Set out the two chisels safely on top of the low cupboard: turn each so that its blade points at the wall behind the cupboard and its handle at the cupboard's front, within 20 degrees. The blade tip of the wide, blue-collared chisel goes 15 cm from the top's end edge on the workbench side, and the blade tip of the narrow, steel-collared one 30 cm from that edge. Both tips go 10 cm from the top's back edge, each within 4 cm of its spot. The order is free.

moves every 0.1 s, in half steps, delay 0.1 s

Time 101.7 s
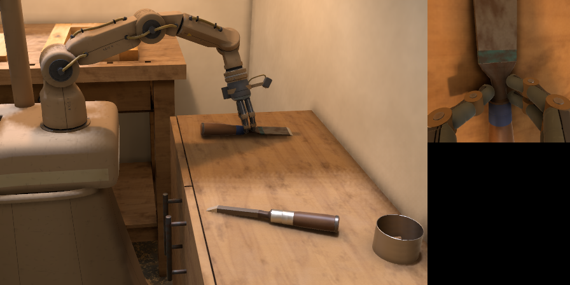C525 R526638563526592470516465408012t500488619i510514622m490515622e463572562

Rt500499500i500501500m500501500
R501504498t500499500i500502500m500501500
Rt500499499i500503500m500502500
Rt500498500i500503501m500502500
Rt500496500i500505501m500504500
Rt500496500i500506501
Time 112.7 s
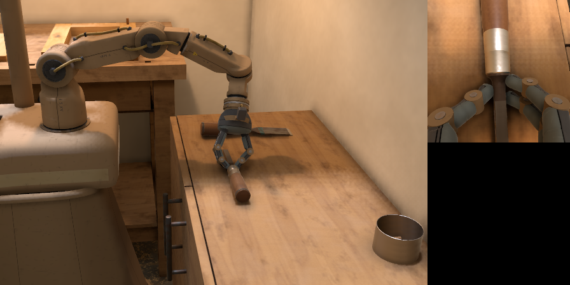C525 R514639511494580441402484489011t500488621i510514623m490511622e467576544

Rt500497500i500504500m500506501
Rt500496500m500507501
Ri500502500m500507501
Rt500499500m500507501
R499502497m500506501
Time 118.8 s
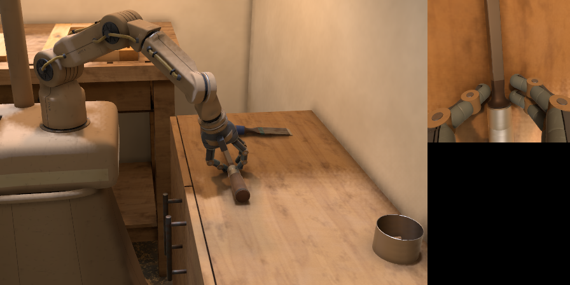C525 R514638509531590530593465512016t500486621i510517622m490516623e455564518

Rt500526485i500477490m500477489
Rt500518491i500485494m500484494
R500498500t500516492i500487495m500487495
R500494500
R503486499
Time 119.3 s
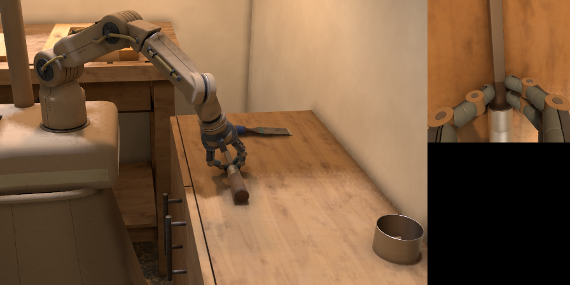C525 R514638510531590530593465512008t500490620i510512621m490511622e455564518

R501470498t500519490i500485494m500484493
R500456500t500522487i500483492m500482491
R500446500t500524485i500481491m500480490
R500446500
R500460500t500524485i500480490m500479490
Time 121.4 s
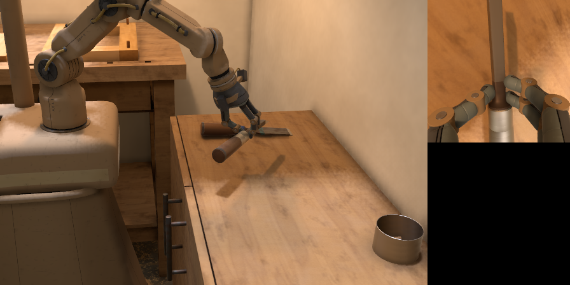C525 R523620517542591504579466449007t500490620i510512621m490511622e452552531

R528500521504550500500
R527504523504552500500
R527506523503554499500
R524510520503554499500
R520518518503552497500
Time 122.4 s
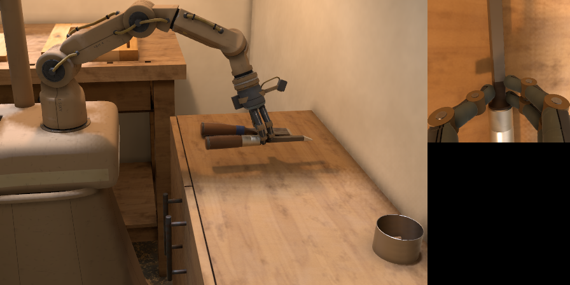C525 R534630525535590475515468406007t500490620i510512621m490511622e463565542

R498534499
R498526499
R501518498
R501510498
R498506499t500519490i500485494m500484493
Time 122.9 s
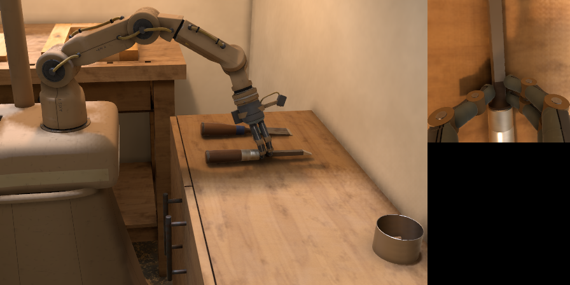C525 R534638525535590474513468406007t500490620i510512621m490511622e464568542

R498502499t500507497i500495498m500494498
Rt500499500i500501500m500501500
Rt500499500m500501500
Rt500498500i500501500m500501500
Rt500498500i500501500m500502500
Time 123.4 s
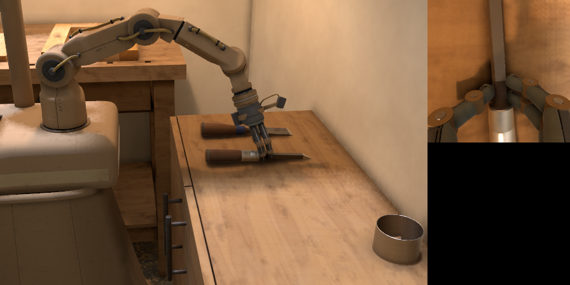C525 R534638525535590475513468406012t500487620i510515622m490514623e464568542

Rt500497500i500503500m500503500
Rt500497500i500503499m500503499
Rt500497500i500502499
Ri500500499m500501500
Rt500497500i500499500
Rm500499500
Rt500498501m500499500
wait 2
R500492500t500489502i500507501m500508501
R497480501t500480502i500514501m500514501
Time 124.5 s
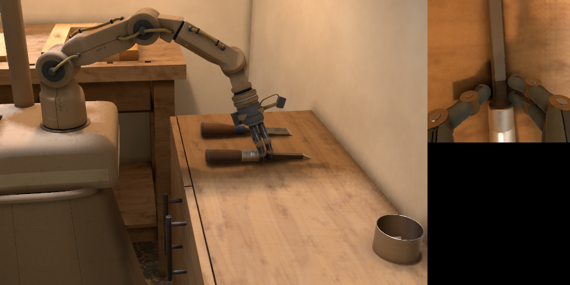C525 R534638525535590475513468406017t500484620i510516621m490516622e464567542

R495460502t500478502i500519502m500519501
R495444502501500498500t500482501i500519501m500519500
R498428504510502493500t500490500i500514500
R500416504518504484500
R498412499524508476500i500504500
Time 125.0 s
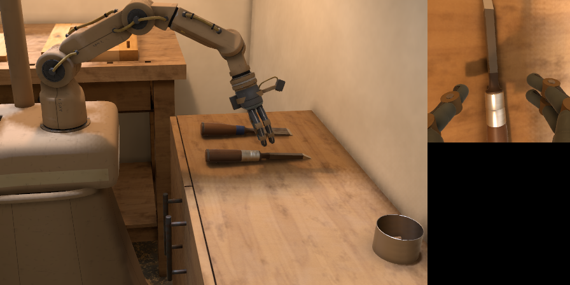C525 R533623527539590478511472405064t500460622i510538623m490538623e458558541

R493416497524508476500
R471440500506500492500
R453468507488490512500
R458488505480490520500
R473498501481492518500
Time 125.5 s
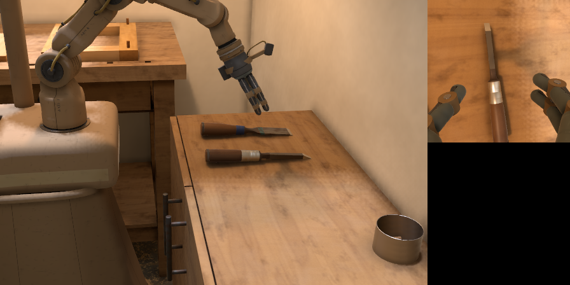C525 R526607528545588484510477403067t500459622i510540623m490540623e448547541

R487502499489494510500
hold
hold
hold
hold
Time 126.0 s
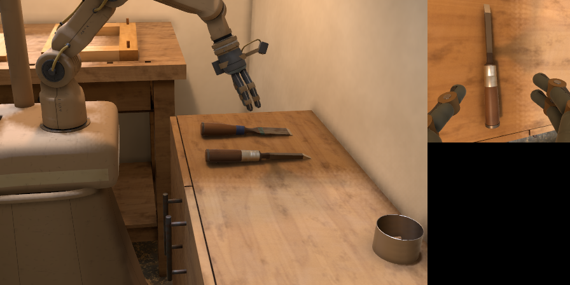C525 R523607528540589479515471406067t500459622i510540623m490540623e448547542

hold
hold
hold
hold
hold
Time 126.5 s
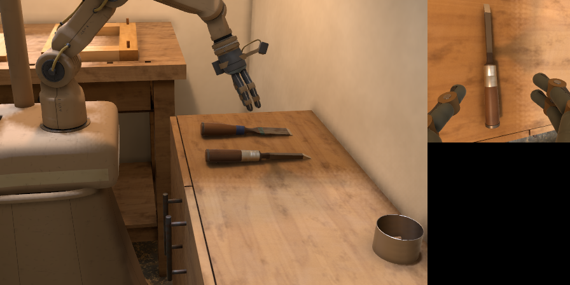C525 R523607528540589479515471405067t500459622i510540623m490540623e448547542

done
